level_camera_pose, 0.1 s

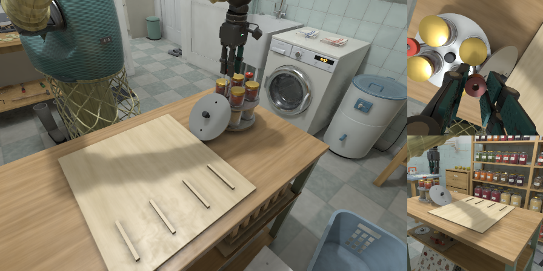R 104 316 730, 0 100 0, -65 0 -76, 27. Base. Camera 565, 2 65 76, 100 -3 0
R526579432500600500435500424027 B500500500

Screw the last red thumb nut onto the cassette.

R524583434500600500435500424021
